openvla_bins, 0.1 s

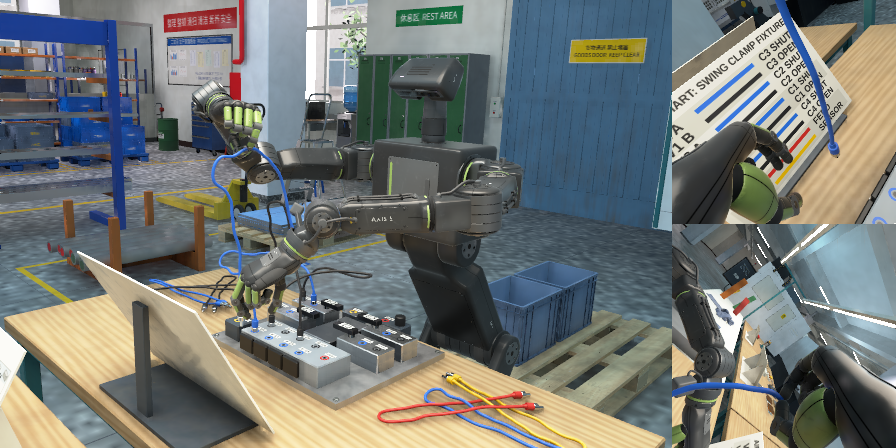R -171 -141 1190, 14 89 -44, 60 -43 -68, 0, tips 18 36 107, 19 52 109, 7 45 63, -10 43 56, -22 42 51. L -149 165 1189, -10 91 41, 95 -4 32, 34, tips 15 -22 124, 24 -72 125, 6 -72 125, -10 -40 66, -21 -39 60. Base. Camera 612, 3 -97 -23

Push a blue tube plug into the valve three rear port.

128 128 128 128 128 128 0 128 128 128 128 128 128 128 128 128 128 128 128 128 128 128 128 128 128 128 128 128 91 128 128 128 128 128 128 128 128 128 128 128 128 128 128 128 128 128 128
